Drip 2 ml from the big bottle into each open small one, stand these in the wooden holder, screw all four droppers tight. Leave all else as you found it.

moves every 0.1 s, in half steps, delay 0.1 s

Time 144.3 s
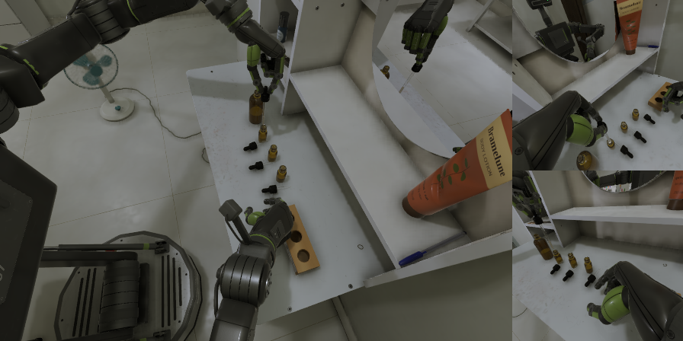C559 R507635308470574559589501545017t515524624i515569625m506543574r490540566l478539560e478599195 L509599368503593464400506505000t515463624i516442625m506457573r490459565l479461558e414583402

L502502499
L504506499501500502500
L502512499
L502514499501500502500
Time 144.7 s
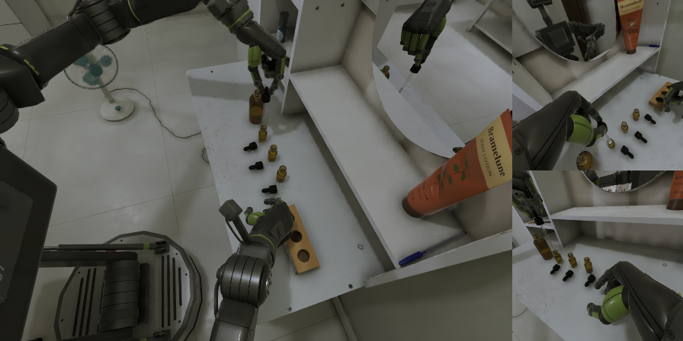C559 R507635307470574559589501545017t515524624i515569625m506543574r490540566l478539560e478599195 L510600369503593464400505505000t515463624i516442625m506457573r490459565l479461558e415583402

L499514498e498500501
L499510496e498498501
hold
hold
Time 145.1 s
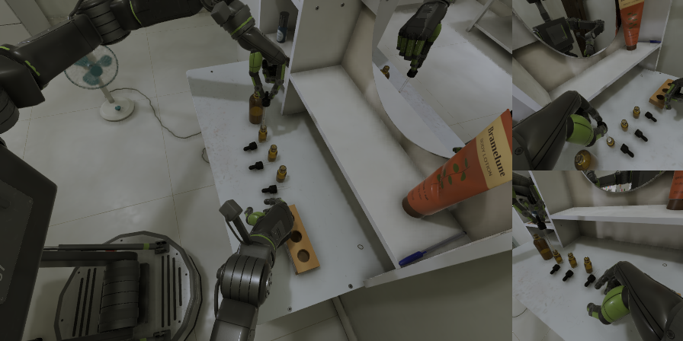C559 R507635307470574559589501545017t515524624i515569625m506543574r490540566l478539560e478599195 L510604369502593464400504505000t515463624i516442625m506457573r490459565l479461558e415584402

hold
Lt501495499i501506499m500500499r500500499
L497498499t501490497i501511497m501500497r500500497l500500498
Lt501486496i502514495l501500497
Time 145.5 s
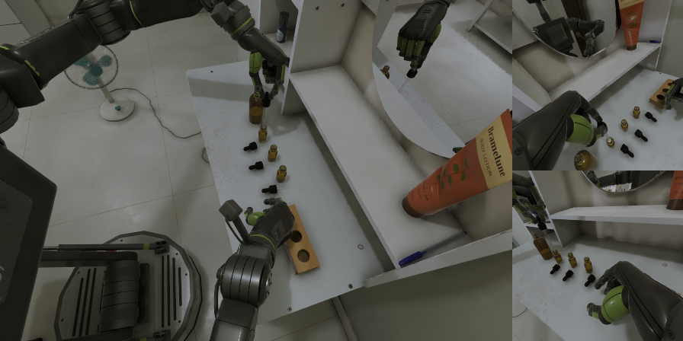C559 R507635307470574559589501545017t515524624i515569625m506543574r490540566l478539560e478599195 L510604369502593464400504505000t515462624i516442625m506457573r490459565l479461558e414584402

Lt501487495m500500497r500500497
L499498496502500499500i502512495m500500497r500500497l501499498
L499496496m500500497l500499498
L499484498m500500497r500500497l500500498
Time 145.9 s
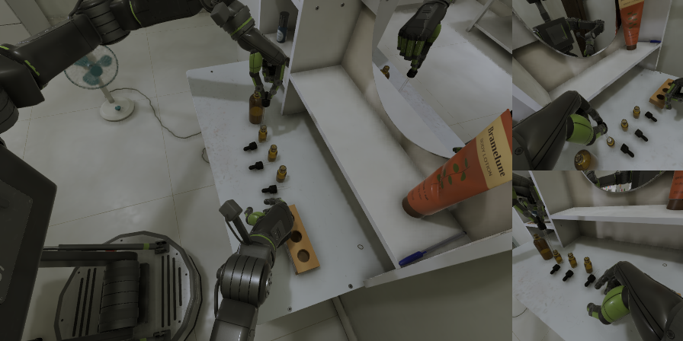C559 R507635307470574559589501545017t515524624i515569625m506543574r490540566l478539560e478599195 L510604369502593464400504505000t515460623i516445625m507456568r490459560l479460555e414584402

L498466501m500500497l500500498
L493440511
L489420525m500499497r499499498l500499498
L485420537500494500500
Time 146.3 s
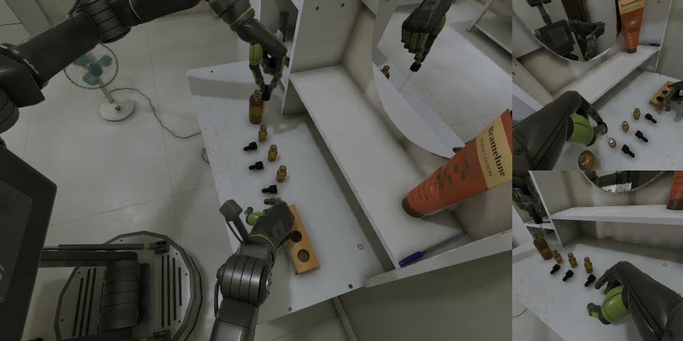C559 R507635307470574560589501545017t515524624i515569625m506543574r490540566l478539560e478599195 L509595371502593464400505505000t515460623i516445625m507456565r490459558l479460552e416580402

L482436546500486500500
L477464556500478500500r500498499l500499499
L476490559500476500500
L480504547500484500500
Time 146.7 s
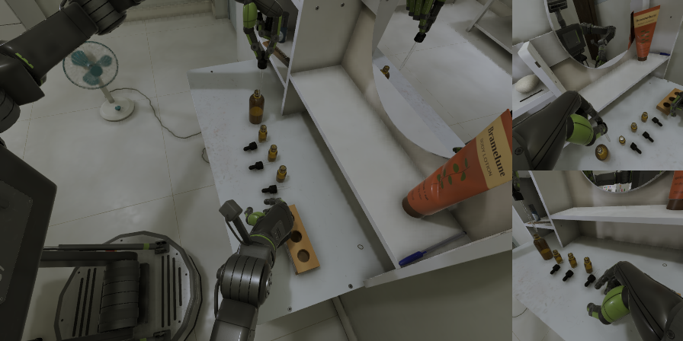C559 R507635307470574560589501545017t515524624i515569625m506543574r490540566l478539560e478599195 L506584380506593465400505495000t515460623i516445625m507455563r490458556l478459551e413577403

L487510530500492500500
L494508513
hold
hold
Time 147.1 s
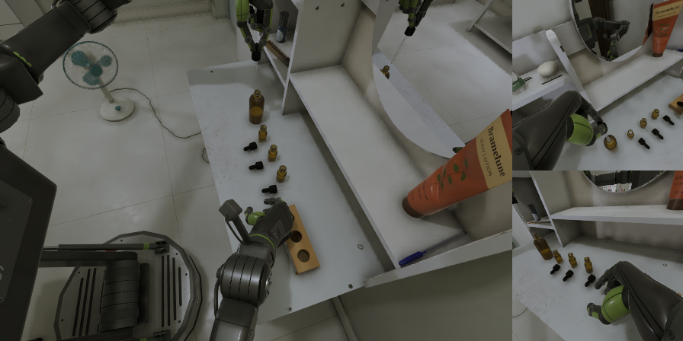C559 R507635308470574559589501545017t515524624i515569625m506543574r490540566l478539560e478599195 L503586388509593465401504487000t515460623i516445625m507455563r490457556l478458551e408578405

L504498499502500499500
L508502499
L508510499
L504514501
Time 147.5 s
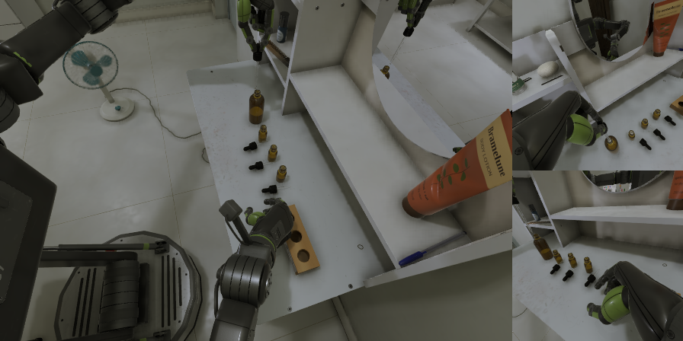C559 R507635307470574560589501545017t515524624i515569625m506543574r490540566l478539560e478599195 L505587388509593465401505487000t515460623i516445625m507455563r490457556l478458551e409578404

L502516499
L499516498e491498503
L497514499e492498503
L497508499
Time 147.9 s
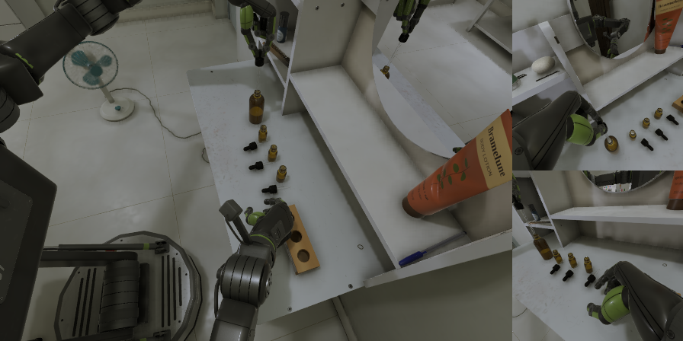C559 R507635307470574559589501545017t515524624i515569625m506543574r490540566l478539560e478599195 L506591389509593465401505487000t515460623i516445625m507455563r490457556l478458551e408578404

L499504496
hold
hold
hold
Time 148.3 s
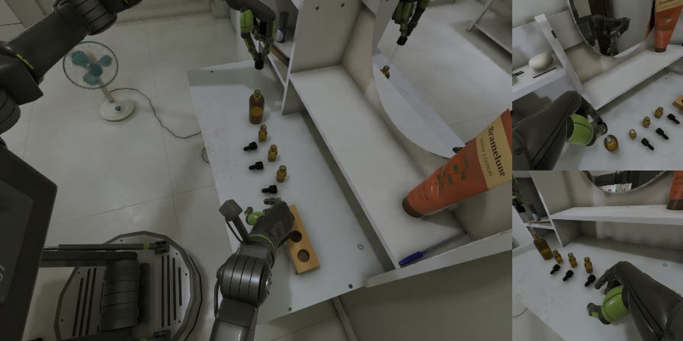C559 R507635308470574560589501545017t515524624i515569625m506543574r490540566l478539560e478599195 L506592389509593465401505487000t515460623i516445625m507455563r490457556l478458551e408579405

L497518499499500498500
L497542499
L497566499t502488496
L499580496
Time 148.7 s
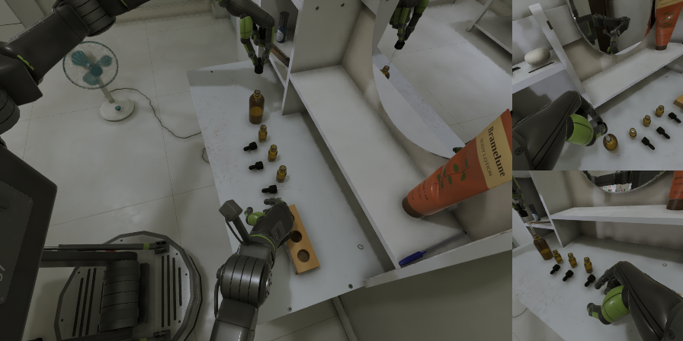C559 R507635307470574560589501545017t515524624i515569625m506543574r490540566l478539560e478599195 L505599389510593465401506487000t515460623i516445625m507455563r490457556l478458551e405582405

L497568497499500498500
L497542497
L499522496
L499510498
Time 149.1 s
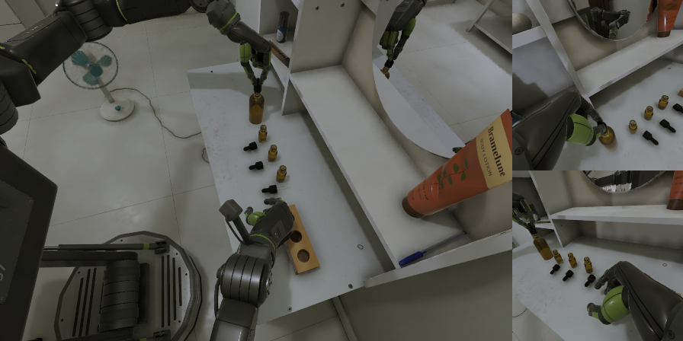C559 R507635308470574559589501545017t515524624i515569625m506543574r490540566l478539560e478599195 L505612389510593465401506487000t515460624i516445625m507455563r490457556l478458551e402585406

hold
hold
hold
R497498486496510499500 Lt501494498i501506498
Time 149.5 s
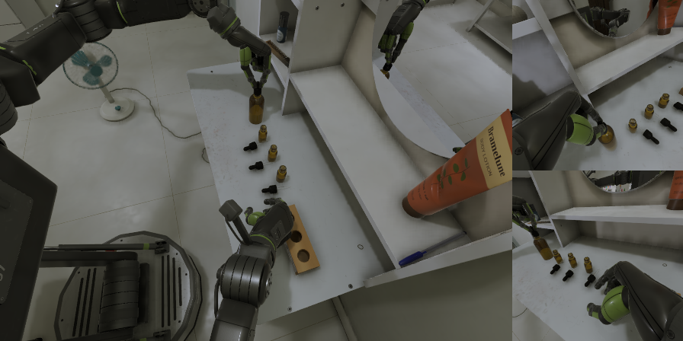C559 R507635307470574560589501545017t515524624i515569625m506543574r490540566l478539560e478599194 L505613389510593465401506487000t515460624i516445625m507455563r490457556l478458551e402585406

R495496474489524499500 Lt499500500i500501500
R495492460485538499500 Lt500502500i500498500
R496492451480550498500 Lt500504500i499496500
R497492446478556497500 Lt500510500i499490500m500500502r500501502l500501501
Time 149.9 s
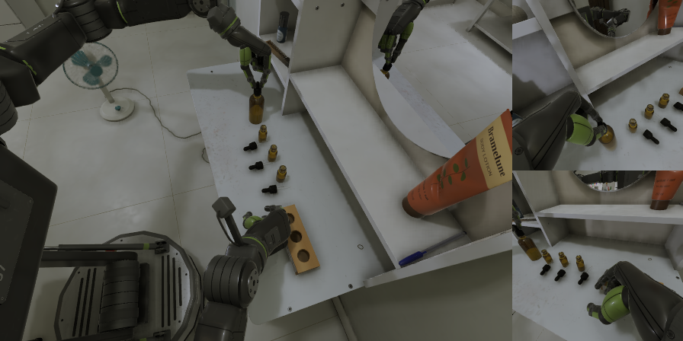C559 R507635302480579558596503529017t515524624i515569625m506543574r490540566l478539560e477599192 L505613389510593465401506487000t515463624i516443625m507455563r490457556l478458551e402585406

R497490446478556497500 Lt500511500i499489500m500501505r500503503l501503503
R495490449478556497500 L497496497m500501504r500501505l500501504
R495494449480554498500 L494488496t500503500i500498500m500501507r500501504l500501503
R494498445494554494500 L487466487503502501500l501501505
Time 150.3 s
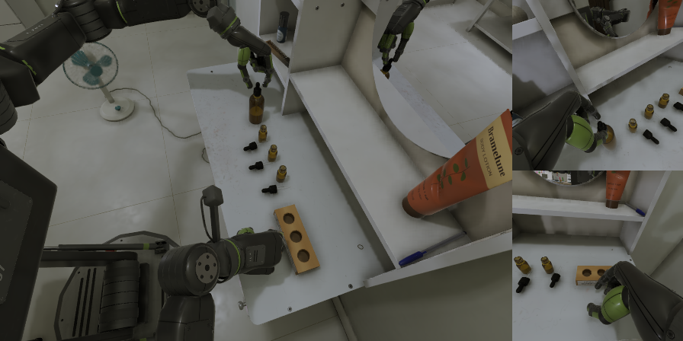C559 R507634291504588548599502487017t515524624i515569625m506543574r490540566l478539560e478599195 L505613389510593465401506487015t515474624i515432625m507456567r490459559l478460553e402585406

R494502439507554489500e497504499 L487452473504502501500m500500505r500500502
R493504437514552487500e499490490 L500472445509502501500r500500502l501500504
R493506437520552485500e502476489 L519504420516502503500r500500502l500500502
R494508439524552483500e504474494 L533524404518504504500r500500502
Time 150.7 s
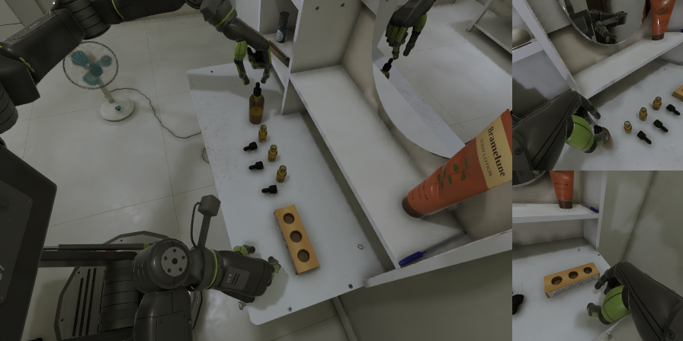C559 R507634276533584544583497444017t515524624i515569625m506543574r490540566l478539560e478597194 L504607381509595469401506489014t515474624i515432625m507457573r490459563l479461559e406583405

R495508441522550484500e506476500 L536530401518504502500r500500502
R495506453517540488500e506482506 L534532402518504502500
R495502466514530491500e504488507 L534532402520504504500
R496500482507516496500 L534530402520504504500
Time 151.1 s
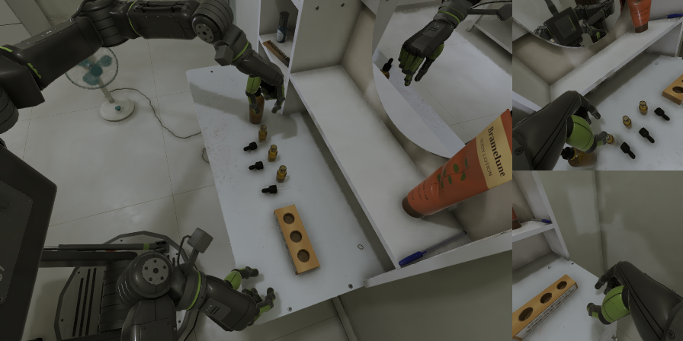C559 R507635266554573541562498421017t515524624i515569625m506543574r490540566l478539560e479594194 L512614362506598481400504492014t515474624i515432625m507457574r490459565l479461560e417585401

L534530402518504502500
L532534407518504502500e577506446
R497498499 L529536416516504503500
L519532445511502501500
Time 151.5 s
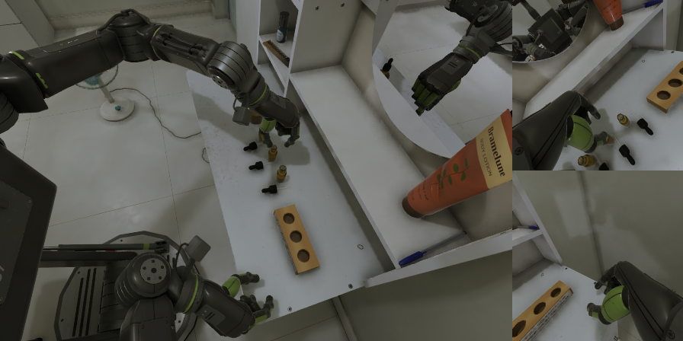C559 R507635264559571539556500417017t515524624i515569625m506543574r490540566l478539560e479593194 L520622340502600497400502496014t515474624i515432625m507457574r490459565l479461560e438588388

L506528475
L500516494502500499500
hold
hold
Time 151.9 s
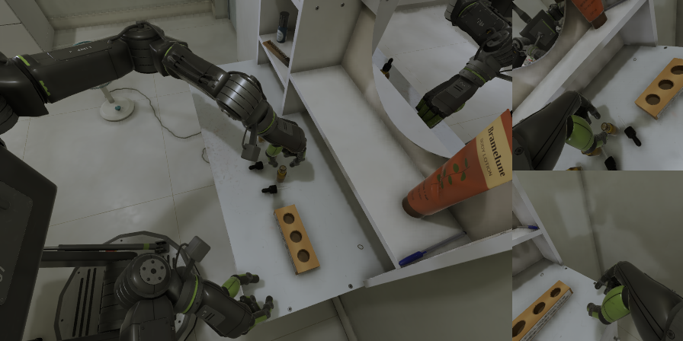C559 R507635263559571540556500417017t515524624i515569625m506543574r490540566l478539560e480593194 L522628335501600500400501497014t515474624i515432625m507457574r490459565l479461560e440589385

hold
hold
hold
L498498501
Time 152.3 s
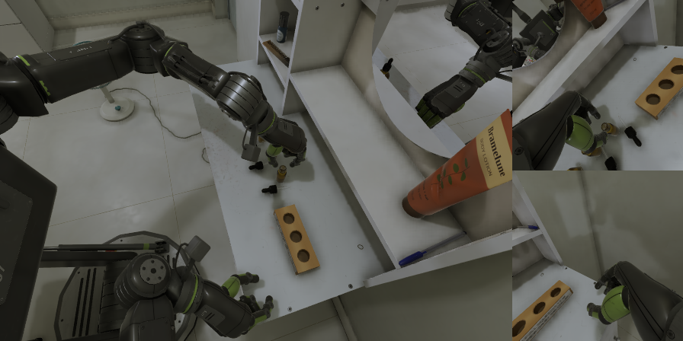C559 R507635263558571540556500417017t515524624i515569625m506543574r490540566l478539560e479593194 L522628335501600500400501497014t515474624i515432625m507457574r490459565l479461560e440589385

hold
hold
L498504501
L498512501
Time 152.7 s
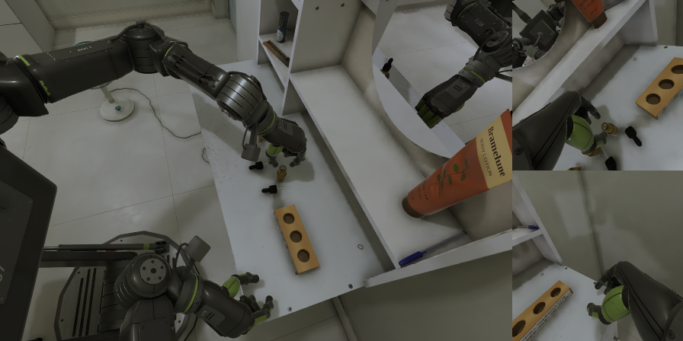C559 R507635263558571540556500417017t515524624i515569625m506543574r490540566l478539560e479593194 L522628335501600500400501497014t515474624i515432625m507457574r490459565l479461560e440590385

L498518501
L498522501498498501500
L498520501
L500514500
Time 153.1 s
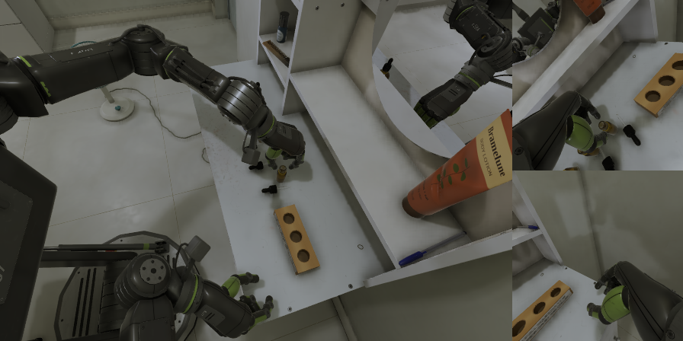C559 R507635263558571540556500417017t515524624i515569625m506543574r490540566l478539560e479593194 L522632335501600500400501496014t515474624i515432625m507457574r490459565l479461560e440591385

hold
L497500499
Lt500496500i500505500
hold
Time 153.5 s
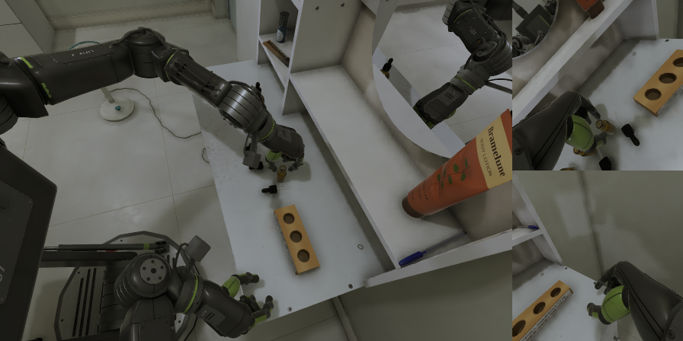C559 R507635263558571540556500417017t515524624i515569625m506543574r490540566l478539560e479593194 L522634335501600499400501496014t515474624i515432625m507457574r490459565l479461560e439593385

Lt500496500i500505500
Lt500496500i500505500
Li500505500
Lt500496500i501505500
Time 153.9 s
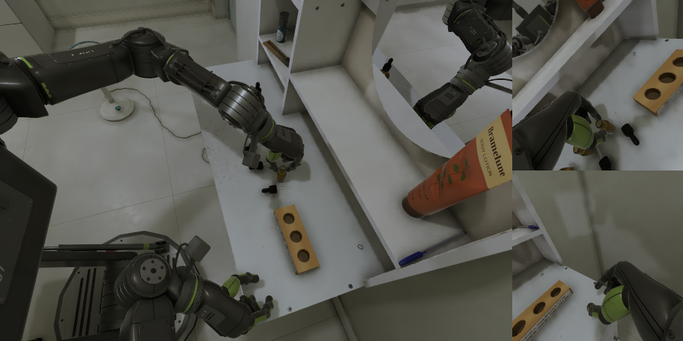C559 R507635263558571540556500417017t515524624i515569625m506543574r490540566l478539560e479593194 L522634335501600499400501496007t515469624i515438626m507457574r490459565l479461560e439593385

Lt500499499i500503499
Lt500493498i501507497m500500499r500500499l500499499
Lt501488496i502512495m500500497r500500497l501500497
Lt501486496i502513496l501500497
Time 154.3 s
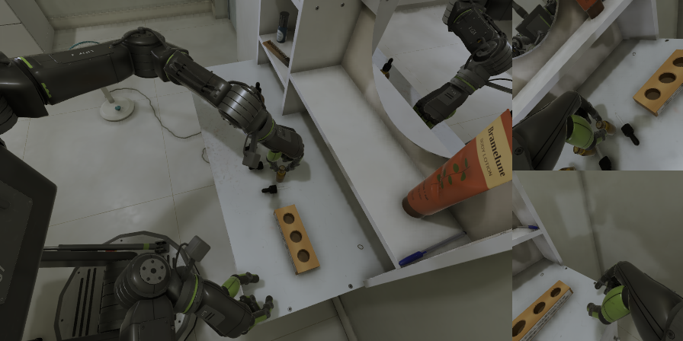C559 R507635263558571540556500417017t515524624i515569625m506543574r490540566l478539560e479593194 L522634335501600499400501496004t515469624i516441625m507457574r490459565l479461559e439593385

Lt502486496i502512496m500500497r500500497l501499497
Lm500500497r500500497l501499497
L499494498m500500497
L499480498m500500497r500500497l500500498
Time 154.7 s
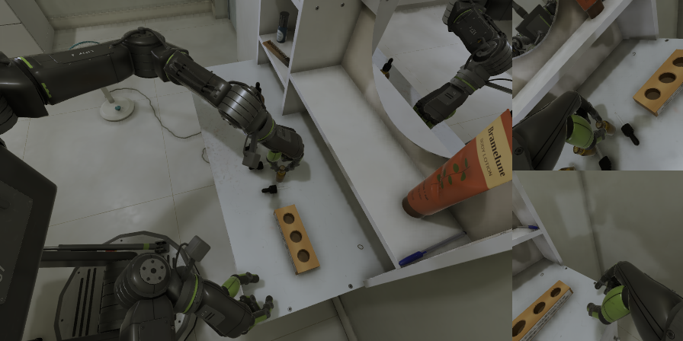C559 R507635263558571540556500417017t515524624i515569625m506543574r490540566l478539560e479593194 L522634335501600499400501496003t515467624i516442625m507456569r490459561l479460555e440592385

L499462496
L501448478m500500497r500499497l500500498
L506446456
L512458428m500500497l500499499e545474457
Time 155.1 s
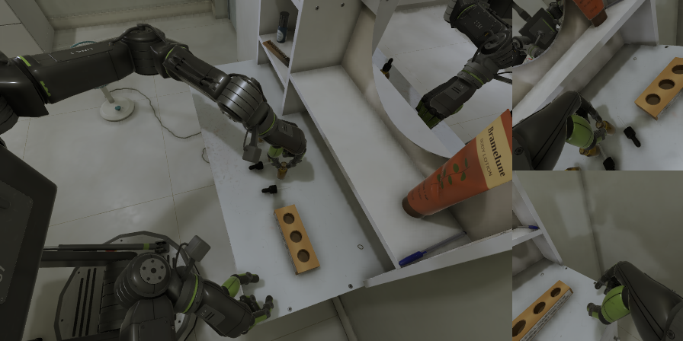C559 R507635264559571539556500417017t515524624i515569625m506543574r490540566l478539560e479593194 L522627333501600499400501496003t515467624i516442625m507456566r490459558l479460553e441590384

L515476406
L515490396m500499498r499499499l500499499
L516496393
L516498393
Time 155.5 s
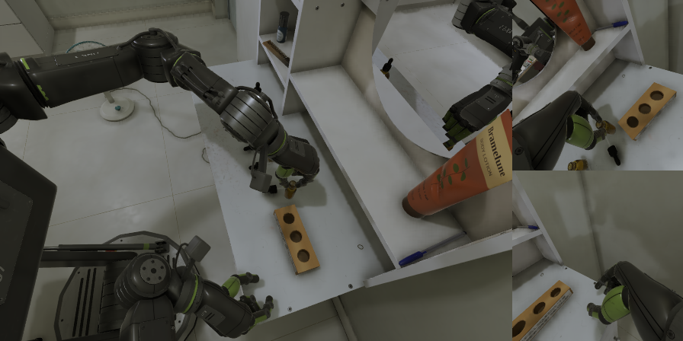C559 R507635263559571539556500417017t515524624i515569625m506543574r490540566l478539560e479593194 L526622315501600499400501496003t515467624i516442625m507456563r490458557l478459552e452586372

L516500397
L515504402e535494416
L513508415e526494426
L508512442
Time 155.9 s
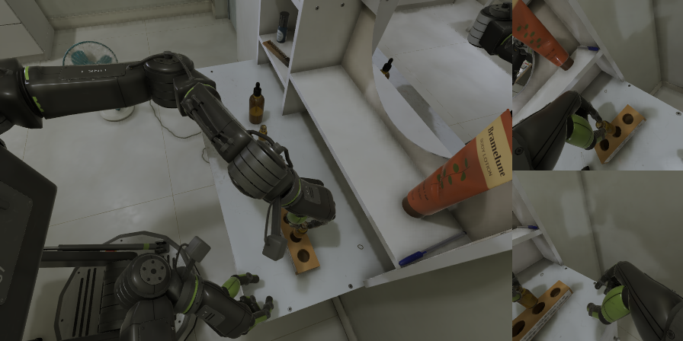C559 R507635263558571540556500417017t515524624i515569625m506543574r490540566l478539560e479593194 L530623289500600500400500496004t515467624i516442625m507455563r490458556l478459551e462586349

L502514470
L499508490
hold
hold
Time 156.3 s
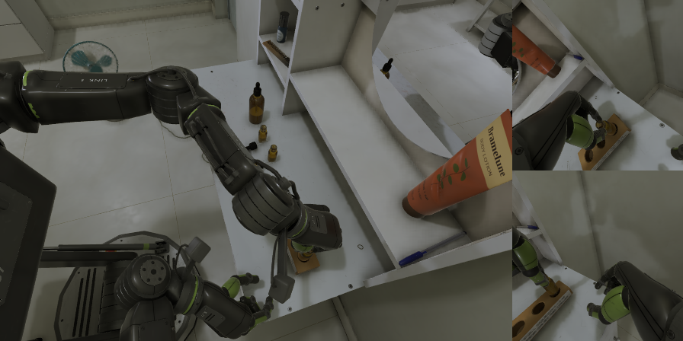C559 R507635263558571540556500417017t515524624i515569625m506543574r490540566l478539560e479593194 L531625283501600500400501496004t515467624i516442625m507455563r490458556l478459551e463587346

hold
L501502502
L503504503501500502500
L503508501
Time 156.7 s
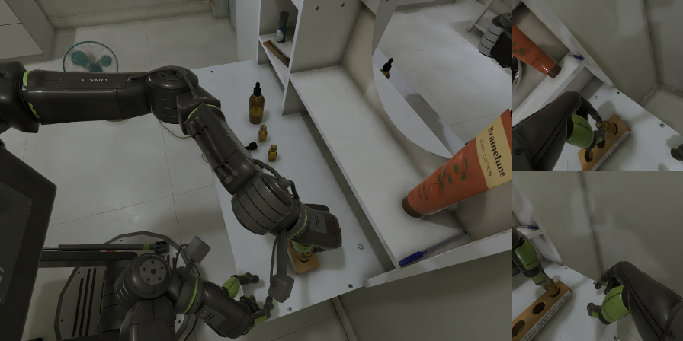C559 R507635263558571540556500417017t515524624i515569625m506543574r490540566l478539560e479593194 L532625283501600499400501496004t515467624i516442625m507455563r490458556l478459551e463587346

L501512502502502499500
L498520501
L498522501500500500500
L498518501
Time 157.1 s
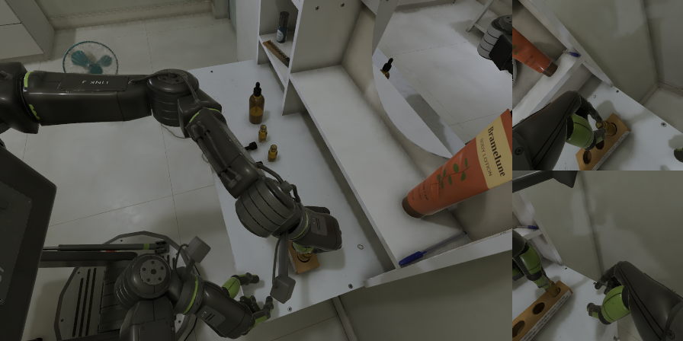C559 R507635263558571540556500417017t515524624i515569625m506543574r490540566l478539560e479593194 L532629283500600501400500497004t515467624i516442625m507455563r490458556l478459551e463588345

L498512501
hold
hold
hold
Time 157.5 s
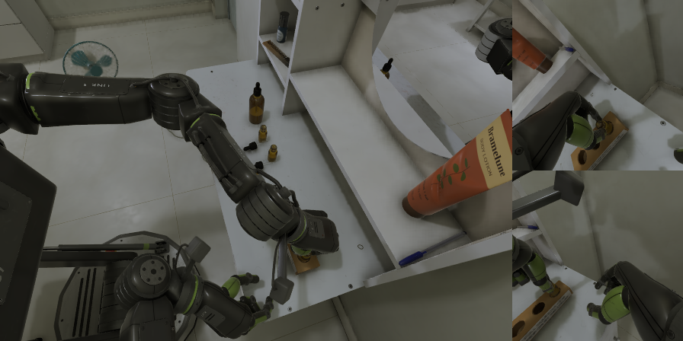C559 R507635263558571540556500417017t515524624i515569625m506543574r490540566l478539560e479593194 L532632283500600500400500496004t515467624i516442625m507455563r490458556l478459551e463590345

Lt501493498i501506498
Lt499500500i500501500
Lt500502500i500498500
Lt500504500i499496500
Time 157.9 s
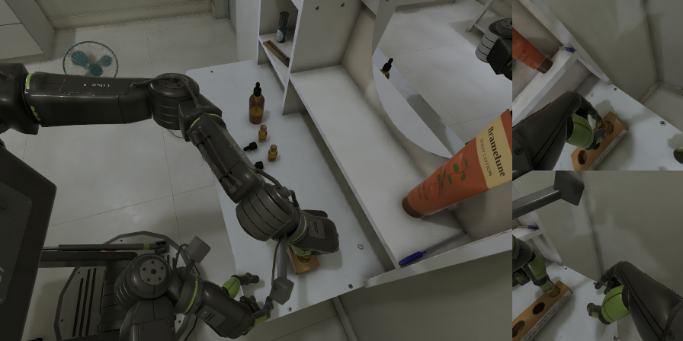C559 R507635263558571540556500417017t515524624i515569625m506543574r490540566l478539560e479593194 L532632283500600500400500496005t514469624i516440626m507455563r490458556l478459551e463590345

Lt501506500i500492500m500500502r500501502l500501502
Lm500503504r501503503l501503503
Lt500502500i500496500m499501507r500501506l500501505
Lm499500506r500500504l500500503
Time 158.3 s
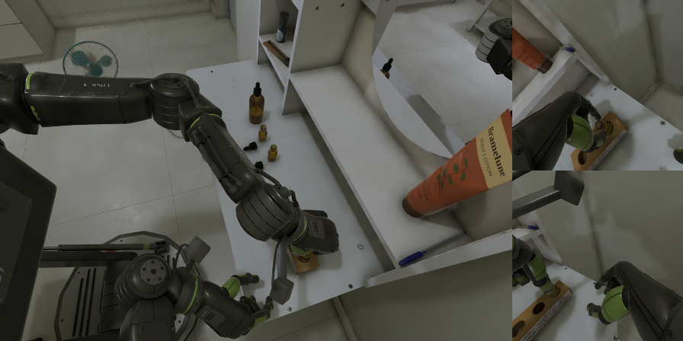C559 R507635263558571540556500417017t515524624i515569625m506543574r490540566l478539560e479593194 L532632283500600500400500496014t515474624i516433625m507456565r490460558l478460553e463590345

Lm500500503r500501503l500500502
Lm500500502r500500502l501500502
L499496503m500500502r500500502
L499490503m500500502r500500502l500500502
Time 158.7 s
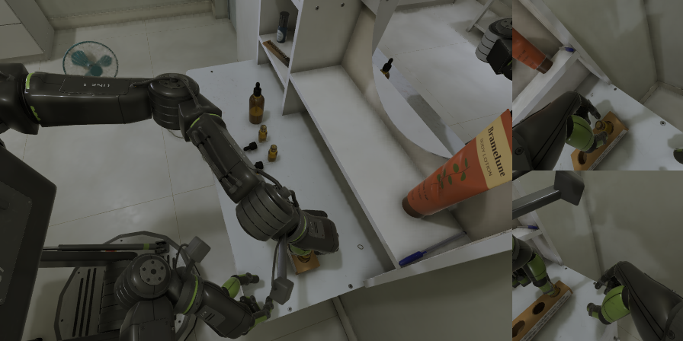C559 R507635263558571540556500417017t515524624i515569625m506543574r490540566l478539560e479593194 L532632283500600500400500496014t515474624i515432625m506457571r490460563l479461557e463590345

L495474510m500500502r500500502l500500502
L493454522m500500502
L488456546
L481476576m500499501r500500501e481490568
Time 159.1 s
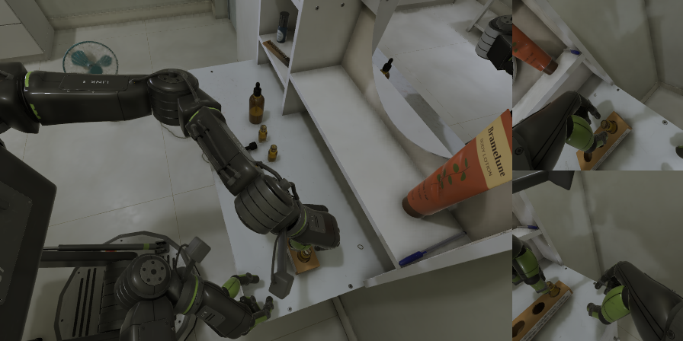C559 R507635263558571540556500417017t515524624i515569625m506543574r490540566l478539560e479593194 L532627285500600500400500496014t515474624i515432625m506457573r490460565l478461559e463588347

L478494596m500499501e468496587
L477498601
L477498599
L477498599
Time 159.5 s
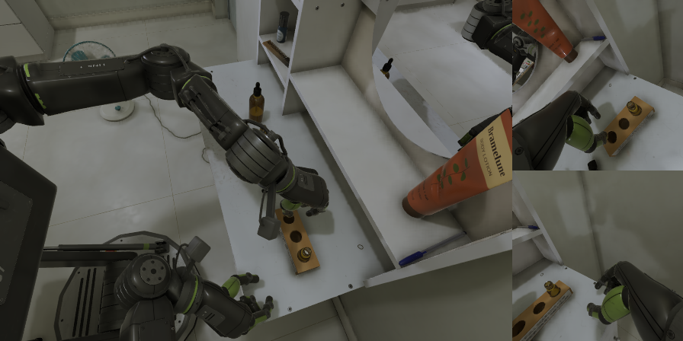C559 R507635263558571540556500417017t515524624i515569625m506543574r490540566l478539560e479593194 L528624304501600500400501496014t515474624i515432625m506456574r490460566l478461559e456587364

L478496596
L478496596
L477498599e445494563
L477498599e442492560
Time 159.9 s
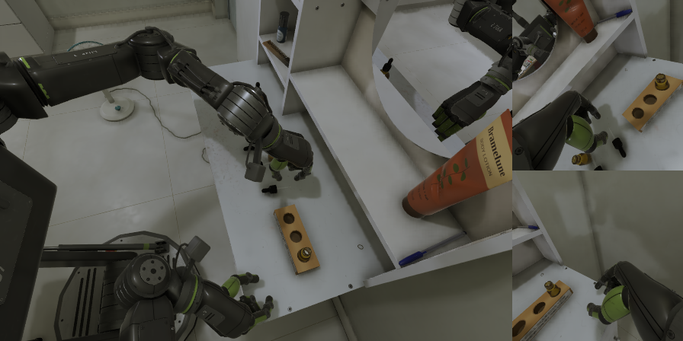C559 R507635263558571540556500417017t515524624i515569625m506543574r490540566l478539560e479593194 L522624329500600500400500496014t515474624i515432625m506456574r490460566l478461559e442588384

L479500594e443496551
L479504587
L485510566
L491518535
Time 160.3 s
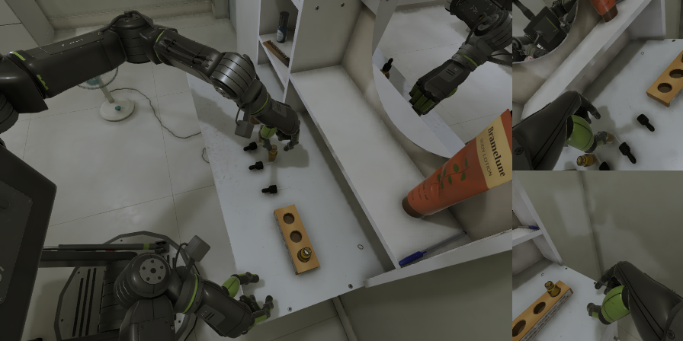C559 R507635264558571540556500417017t515524624i515569625m506543574r490540566l478539560e479593194 L518625349500600500400500496014t515474624i515432625m506456574r490460566l478461559e431587393

L496518512
hold
hold
hold
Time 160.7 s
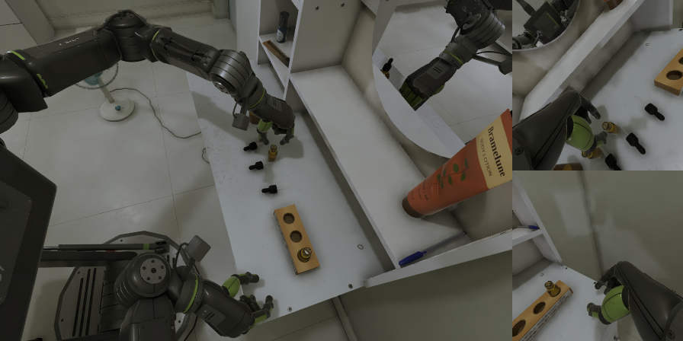C559 R507635264558571539556500417017t515524624i515569625m506543574r490540566l478539560e479593194 L517628352500600500400500496014t515474624i515432625m506456574r490460566l478461559e429588394

hold
hold
L499498496
hold
